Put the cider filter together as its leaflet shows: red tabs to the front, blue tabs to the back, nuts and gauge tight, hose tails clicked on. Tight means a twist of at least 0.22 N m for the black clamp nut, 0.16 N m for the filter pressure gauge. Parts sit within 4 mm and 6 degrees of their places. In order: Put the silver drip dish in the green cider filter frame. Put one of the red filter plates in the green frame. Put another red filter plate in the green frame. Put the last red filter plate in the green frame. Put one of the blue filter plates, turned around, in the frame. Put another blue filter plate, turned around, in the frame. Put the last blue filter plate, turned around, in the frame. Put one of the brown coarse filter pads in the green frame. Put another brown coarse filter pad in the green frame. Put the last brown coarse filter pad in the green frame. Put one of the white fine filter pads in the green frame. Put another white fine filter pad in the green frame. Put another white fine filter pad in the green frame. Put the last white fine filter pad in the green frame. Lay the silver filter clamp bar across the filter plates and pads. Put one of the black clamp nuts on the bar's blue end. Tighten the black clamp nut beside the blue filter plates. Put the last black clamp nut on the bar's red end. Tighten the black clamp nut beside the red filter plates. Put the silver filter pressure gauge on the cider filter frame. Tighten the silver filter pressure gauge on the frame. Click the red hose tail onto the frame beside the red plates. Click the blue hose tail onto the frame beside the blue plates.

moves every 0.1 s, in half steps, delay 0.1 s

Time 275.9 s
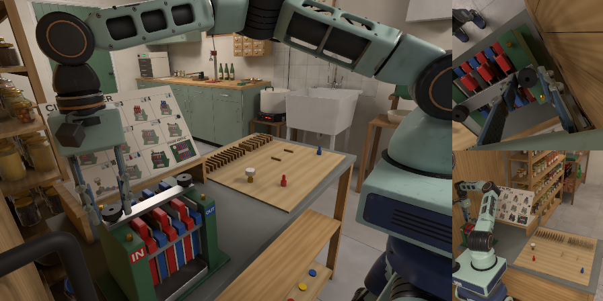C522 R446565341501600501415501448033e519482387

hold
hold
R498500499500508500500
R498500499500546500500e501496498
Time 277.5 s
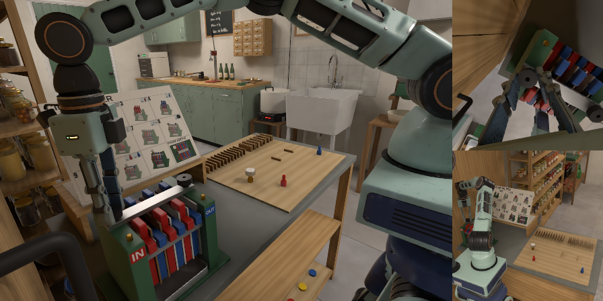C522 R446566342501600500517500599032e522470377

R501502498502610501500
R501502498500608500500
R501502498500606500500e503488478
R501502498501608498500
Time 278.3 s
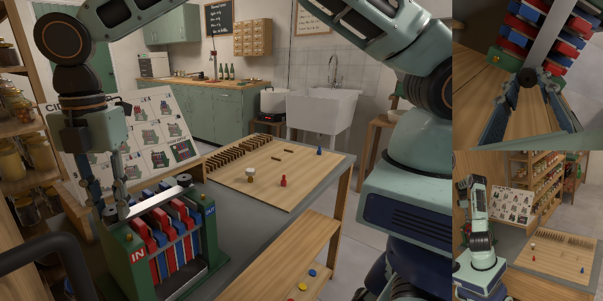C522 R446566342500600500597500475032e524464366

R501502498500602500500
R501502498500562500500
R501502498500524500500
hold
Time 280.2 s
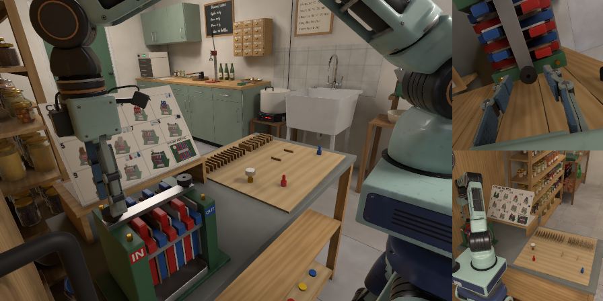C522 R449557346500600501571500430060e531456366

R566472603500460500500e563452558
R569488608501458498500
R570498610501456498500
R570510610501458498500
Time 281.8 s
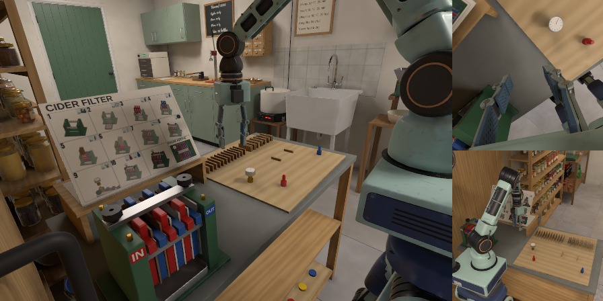C522 R506569436499600499590502544060e573448410

R554548582501466498500
R546554573503468499500
R538558558502474501500
R521556534502484501500
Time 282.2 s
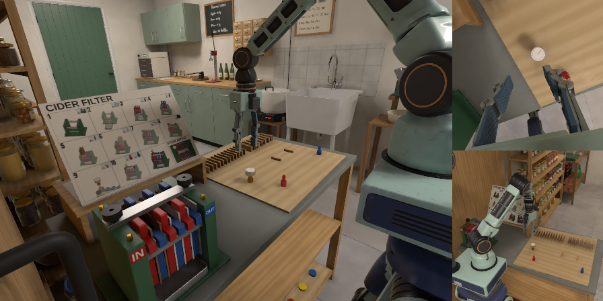C522 R517580453500600498576501565060e578457421

R508550513
R501528503
R501508498
R500500500500500500500
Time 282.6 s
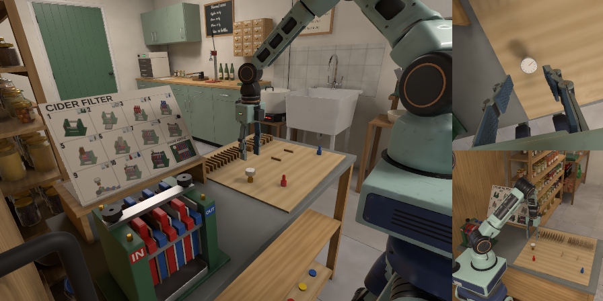C522 R519589456500600499573501568060e577461424

hold
hold
R500514500500500500505
R499530502
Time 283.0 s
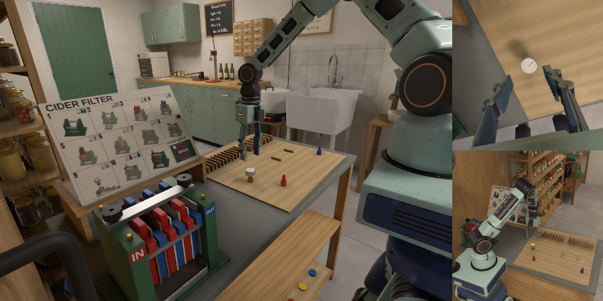C522 R519589456500600499573501568060e576461424

R499544504503500499500
R499550502
R500548500e488528519
R499546502
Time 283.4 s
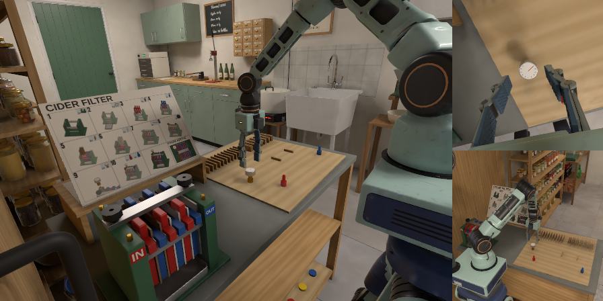C522 R519599456501600499573500568065e573467428

R499538502
R501532498
R502518501
hold
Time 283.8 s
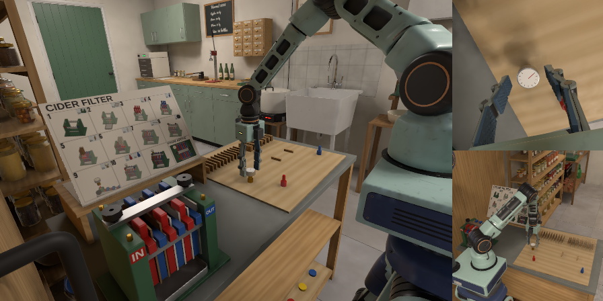C522 R519607456500600499573500568065e571471430

hold
hold
R498500499500500500460
R500500500500500500460
R501500498500500500460
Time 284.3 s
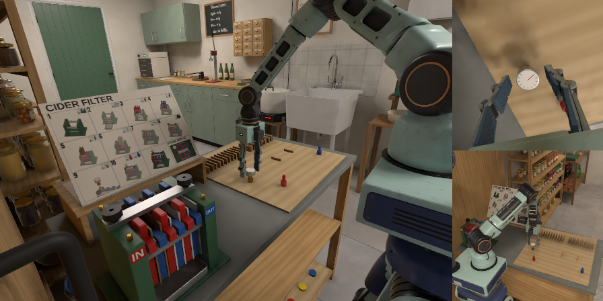C522 R519607457500600500573500568059e571471430

R500500500500500500460
R500500500500500500460
hold
hold
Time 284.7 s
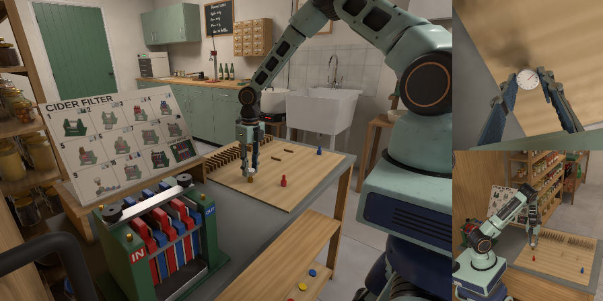C522 R519607456500600500573500568038e571471430

hold
hold
hold
R500478500
R497454497500496500500
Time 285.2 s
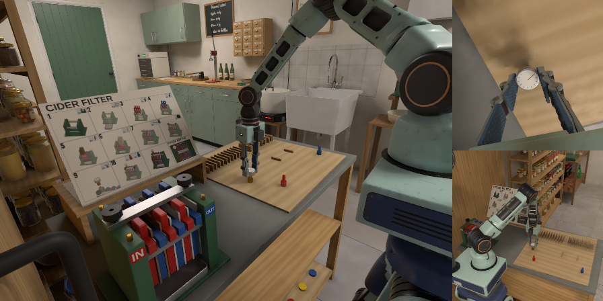C522 R519605456500600500573500568038e571470429

R483434480500476500500
R468428461501456498500
R454432446501442498500
R444438432498430499500e498480480
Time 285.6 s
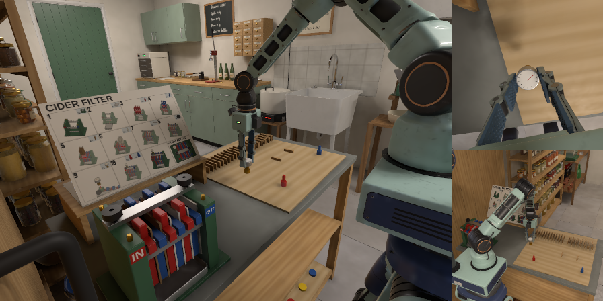C522 R513590449500600501550499587038e573462423

R441444429498426499500e494488486
R440448426498426499500e488490486
R436450423498426499500e481492488
R438452426500428500500e478496489
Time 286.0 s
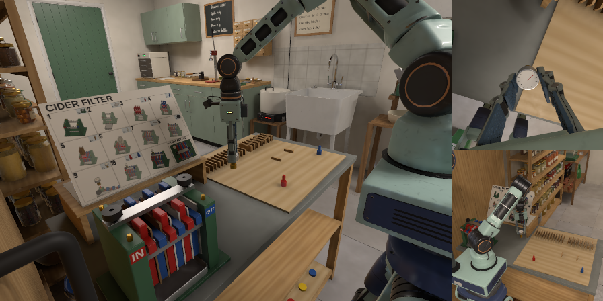C522 R500579433501600500496500600038e570459420

R438452426500426500500e476500488
R436452423500426500500e472504489
R436452423500428500500
R438452424498428499500
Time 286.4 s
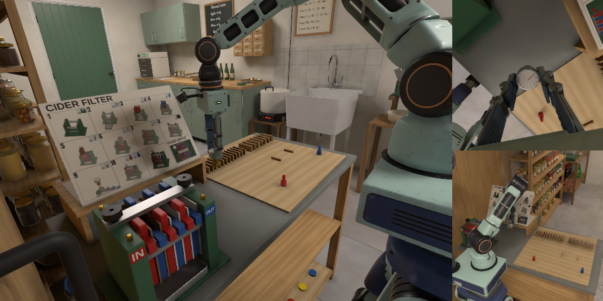C522 R486568417501600501444500583038e564459417

R436450423498426499500
R436450423500426500500
R438454424500428500500
R436452423497426501500e450522486
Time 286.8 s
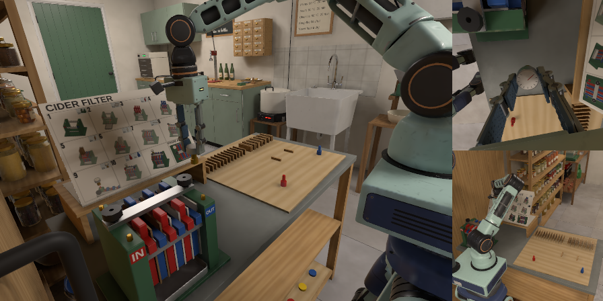C522 R472557400502600501408501540038e554462413

R438456426497426501500e447526483
R440462426500428500500e443528475
R438468424500428500500
R435474421499426502500
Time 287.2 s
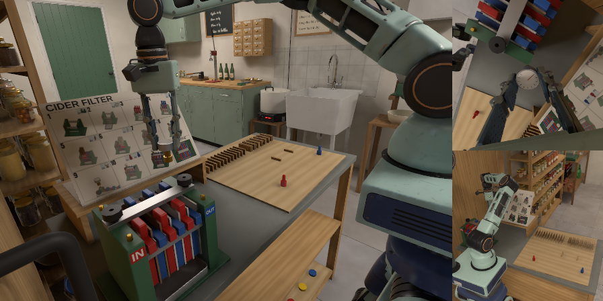C522 R459548383502600500401502485038e541468408

R434484422499426502500
R436492423499426502500
R438502424499426502500
R438512424499428502500
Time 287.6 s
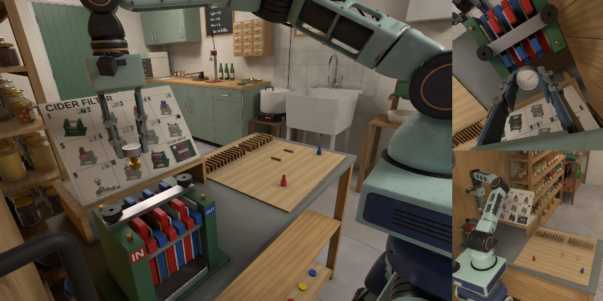C522 R445546367502600500424501434038e526476396

R441526429499434502500e440554437
R449536437499442502500
R468544462501462503500
R484542484501482503500
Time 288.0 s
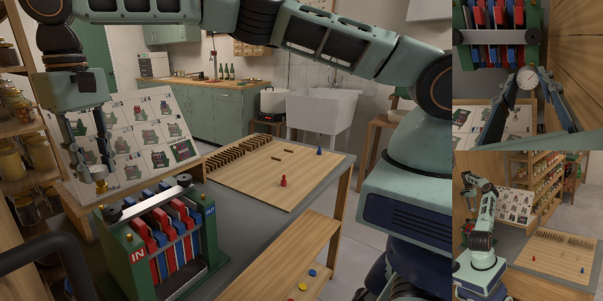C522 R434554353502600501458501409038e516487383

R497526497
R500508500
hold
hold
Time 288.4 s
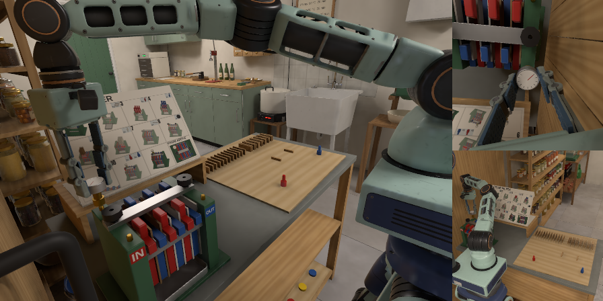C522 R434557353501600500460501408038e515488384

hold
R500500500
hold
R499500502
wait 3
R503506499
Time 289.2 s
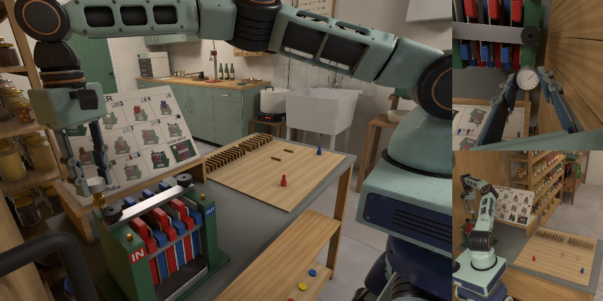C522 R433557353501600500460501409038e515488384

R503510497
R503510497
R501506498
R501502503
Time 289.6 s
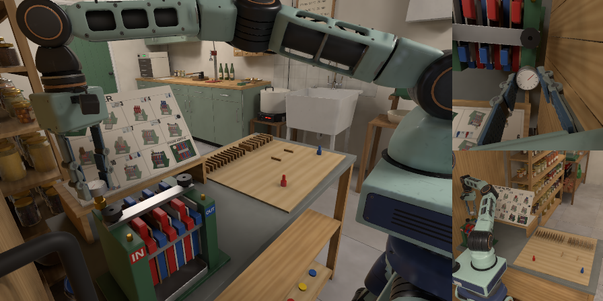C522 R434559353501600501460501409038e515488384

R501502503
R499500502
R497500501
R498500499
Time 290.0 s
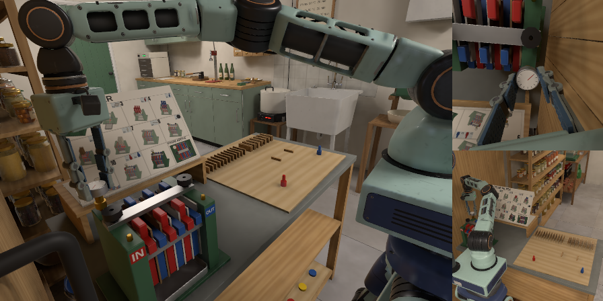C522 R434560353501600500460501409038e515488384

R499500497
R499498496
R501498496
R503500499
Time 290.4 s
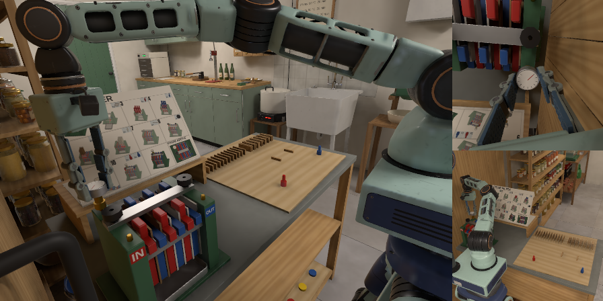C522 R434560353501600501459501409038e515488384

R504500499
R502502501
R500504500
R500506500
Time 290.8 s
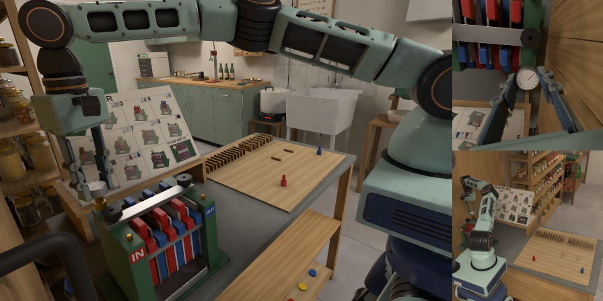C522 R434560353501600500460501409038e515488385

R500504500
hold
R500504500
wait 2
R500504500499550502500
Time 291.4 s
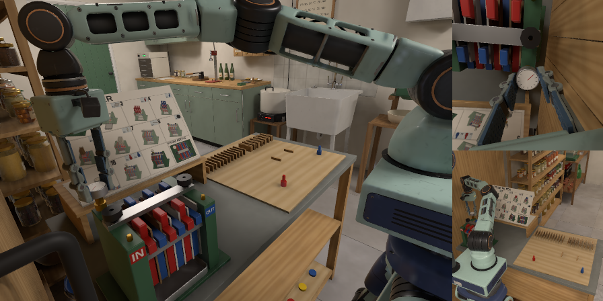C522 R434560353501600501460501409038e515489384

R501504498499600502500e501494503
R501504498500618500500
R500504500498620499500
R498504499499620502500
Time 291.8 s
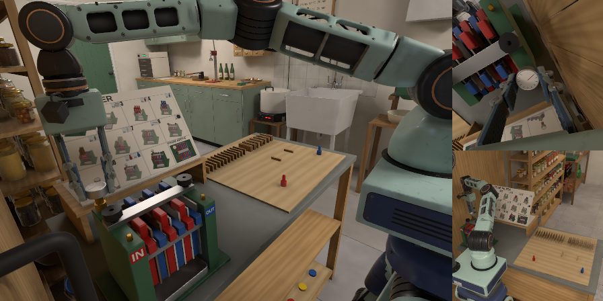C522 R434560353501600500406501466038e516486383

R498504499499620502500e502488494
R498504499499620502500
R498504499499620502500
R498504499499622502500
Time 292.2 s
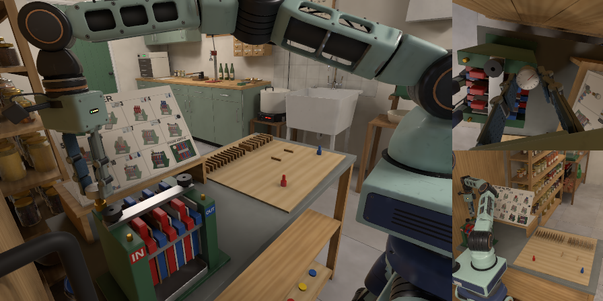C522 R434560353501600500415501552038e516483381

R498504499502622501500e503490490
R498504499502622501500
R500502500502622501500
R500502500502620501500
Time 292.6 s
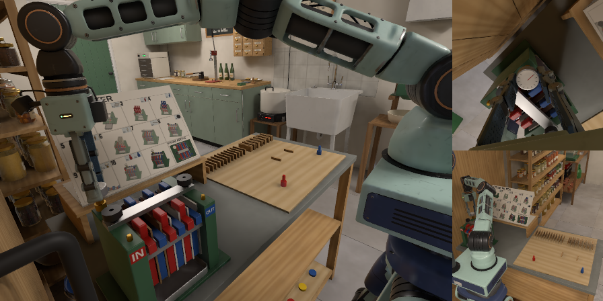C522 R434560353501600500488500599038e517481379

R500502500502620501500
R500502500502620501500e502488486
R500502500502620501500
R500502500502620501500
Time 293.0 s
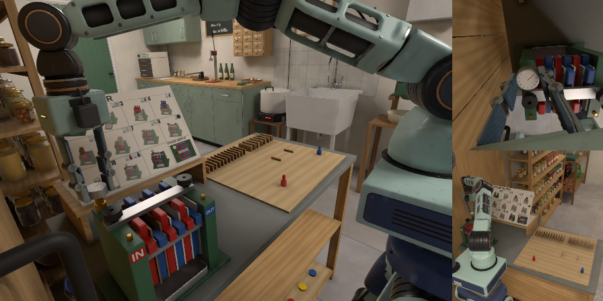C522 R434561353501600500571500571038e517477376

R500502500502620501500
R500502500503618499500e499494483
R500502500501618498500
R500502500500618500500
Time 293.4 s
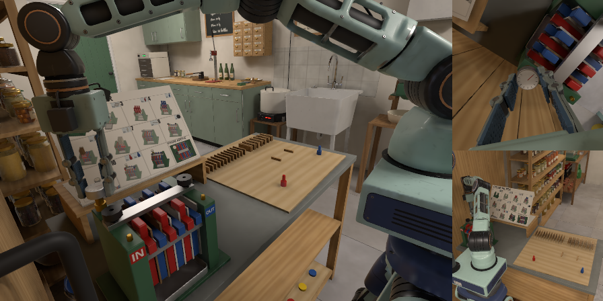C522 R434561353500600500599500488038e518475372

R500502500501618498500
R501502498501620498500
R501502498500610500500e500494485
R501502498500568500500
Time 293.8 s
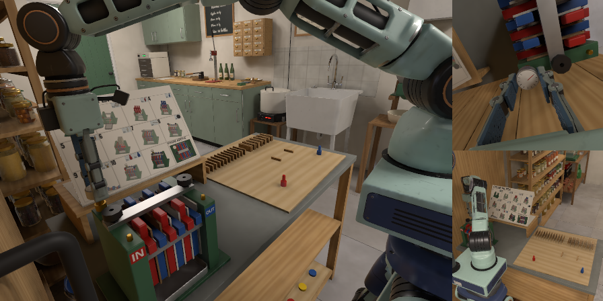C522 R434561353500600500555500416038e518472368

R500502500501524498500
hold
R500502500500500500500
hold
hold
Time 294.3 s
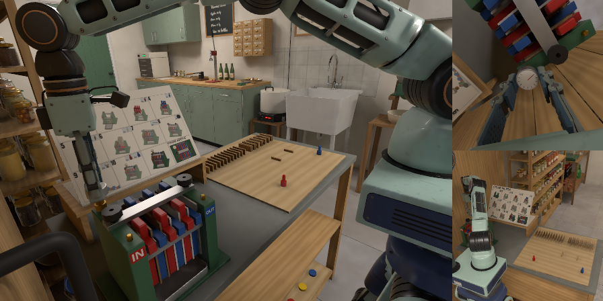C522 R434561353501600500545500411038e518473367

R500502500500500500511
hold
hold
R500500500
R500500500500492500500
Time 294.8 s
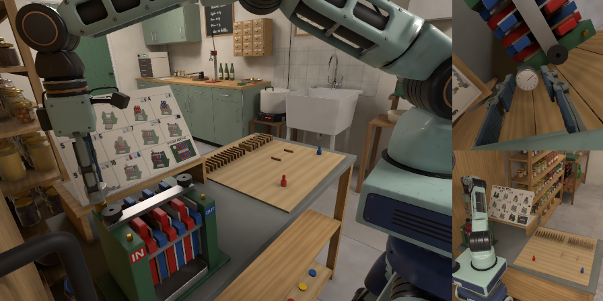C522 R434561353501600500545500411050e518473367

R500500500500454500500
R500500500500412500500
R500500500500392500500
R500500500500388500500
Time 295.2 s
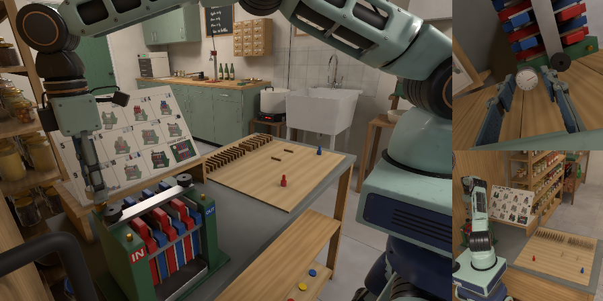C522 R434561353501600500580500439049e518473369

R500500500501390498500e495514522
R500500500501388498500
R497502501498390499500
R500500500498390499500
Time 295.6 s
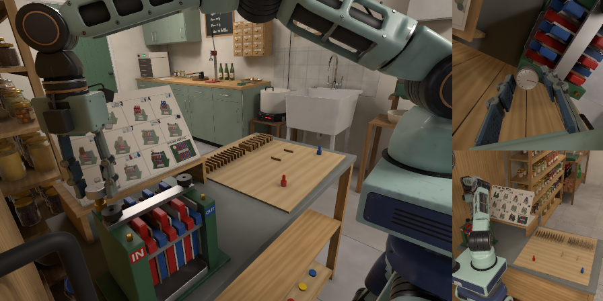C522 R434561353501600501598499518049e517476374

R500500500500390500500
R500500500500388500500e497514516
R500500500500390500500
R499500502500390500500
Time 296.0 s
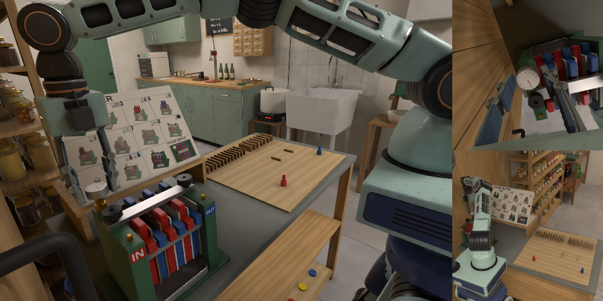C522 R434561353501600500552499585050e517478377

R500500500500390500500
R500502500500388500500e495518517
R501502498501388498500
R500502500501388498500
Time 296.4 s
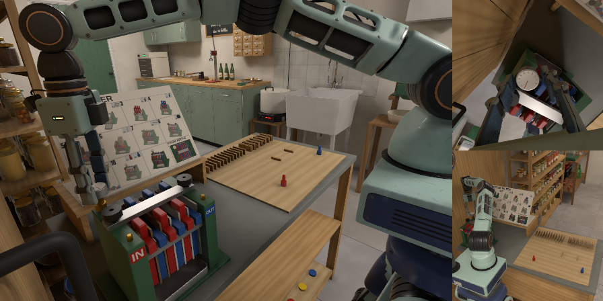C522 R434561353500600500472500596050e516482380

R498498499500390500500
R500500500500390500500e498514514
R500500500500390500500
R500502500500390500500
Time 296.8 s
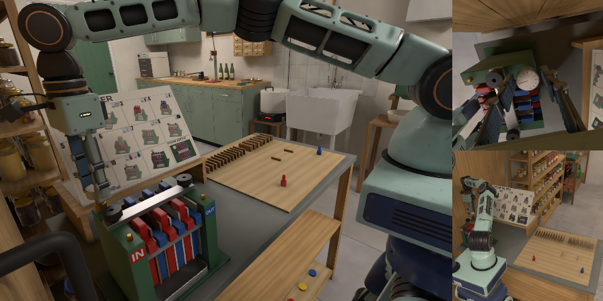C522 R434561353501600500410500544049e516484382

R502502501500388500500
R500500500500398500500e497516510
R500498500500436500500
R500500500
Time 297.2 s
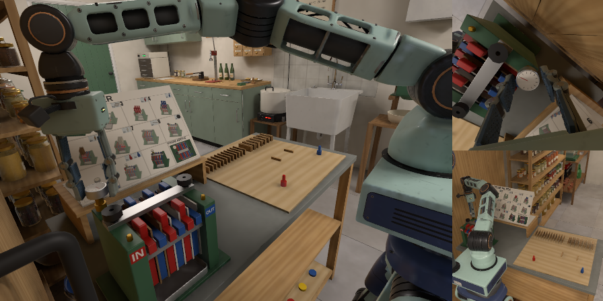C522 R434561353500600500405500468049e516487384

hold
hold
R500500500500500500460
R500500500500500500460
